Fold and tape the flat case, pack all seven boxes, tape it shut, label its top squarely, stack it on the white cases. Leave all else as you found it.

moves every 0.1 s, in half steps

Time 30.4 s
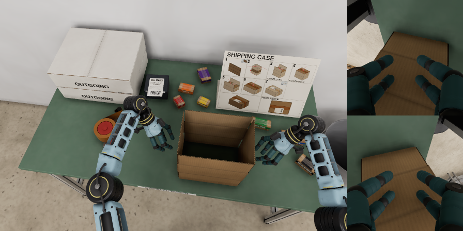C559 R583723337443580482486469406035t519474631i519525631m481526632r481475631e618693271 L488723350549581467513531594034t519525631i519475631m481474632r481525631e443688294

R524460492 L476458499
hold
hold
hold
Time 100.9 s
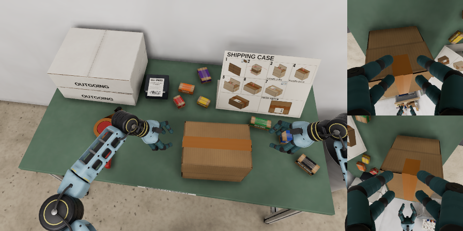C559 R589698342449583521492521402035t519475631i519526631m481525631r481475631e636690266 L489710349554583514507479598035t519525631i519474631m481475631r481525631e422671275

hold
hold
R495550502503500499500 L496500498503500499500
R491598504510498498500 L496508500509498500500
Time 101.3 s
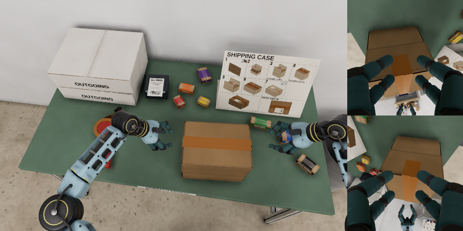C559 R589702342449583522492521403035t519475631i519526631m481525631r481475631e637691266 L489711349555583514507478597035t519525631i519474631m481475631r481525631e422671275

R488622505533498497500 L500536500532498499500
R487616502558500497500 L505564498558498497500
R486600497577500495500 L512578495577500495500
R484582492587500494500 L514574491587500494500
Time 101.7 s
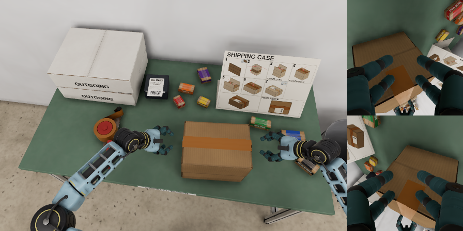C559 R587720344451574546493550413035t519475631i519526631m481525631r481475631e643702254 L489721351555574539506450586035t519525631i519474631m481474631r481525631e416675268

R482562491584498495500 L516560491583500492500
R483546493577498495500 L516546491578502494500
R483532493567498497500 L517532489567504493500
R488520493556498498500 L517520489553504494500
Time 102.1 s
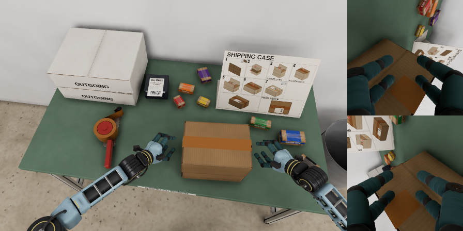C559 R585728344453550572496581441035t519475631i519526631m481525631r481475631e648707239 L491728351556550566504419559035t519525631i519474631m481474631r481525631e410682260

R489512494544498498500 L514512487541504495500
R493508496535498498500 L512508490534504495500
R493506496530500498500 L508506493531502496500
R495504497530500498500 L512504495530502498500
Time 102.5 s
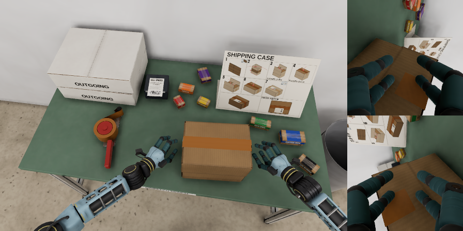C559 R583729344453535581497591458035t519475631i519526631m481525631r481475631e648710234 L493729350559535573503409542035t519525631i519474631m481474631r481525631e410689257

R492504498528500499500 L508504497529500497500
R483504498521500500500 L510504498522498498500e515594472
R473502499 L516502499e519580481
R471500498 L519500499507498499500
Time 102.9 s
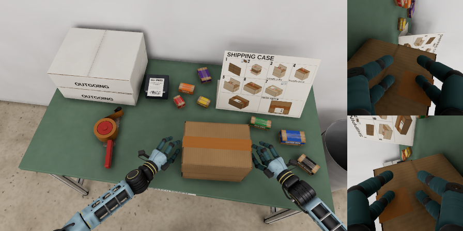C559 R580729344453527584498595468035t519475631i519526631m481525631r481475631e646715232 L496729350559527576502405532035t519525631i519474631m481474631r481525631e411702253

R475498500 L522500498
R480500499 L520500497
R483498498 L517498498
R488488498 L513488498500500500500
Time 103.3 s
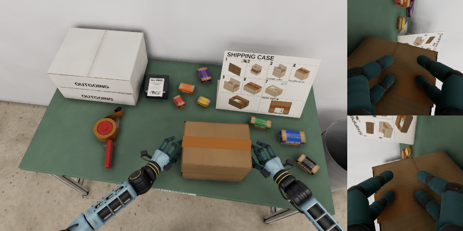C559 R578729344453527584498595469035t519475631i519526631m481525631r481474631e644718233 L498729350558527577502405531035t519525631i519474631m481474631r481525631e413706253

R488476498497498501500 L513476498496500500500
R488462501484498501500 L513460498484500501500
R489452499467500503500 L513452498466500500500m500501500
R489450499448500504500 L513448498447500502500
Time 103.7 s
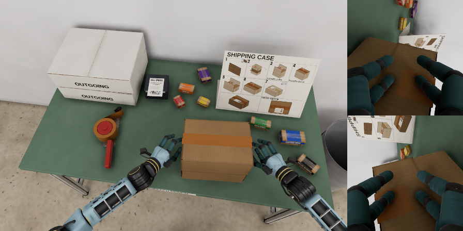C559 R578724345453535581497591459035t519475631i519526631m481525631r481474631e645715235 L498724350557535574503409541035t519525631i519474631m481474631r481525631e412701255

R489454499431500507500r500500501 L511452497431502502500
R489462499422498506500m500501501 L512462495421502504500r500502500
R490474497415498507500 L513474493415504503500
R489488494413496506500 L513488493412504503500
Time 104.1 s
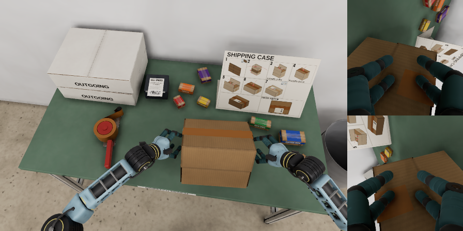C559 R578720345452564560494565425035t519474631i519526631m481525631r481474631e643709248 L498720351555564553505434575035t519525631i519474631m481475631r481526631e415693264

R489502494413496506500 L513500493412504503500
R489516494413498506500 L513516493412502503500
R488532496413498506500 L512530495412502503500
R488546496413498506500 L512546495412500503500m500501501
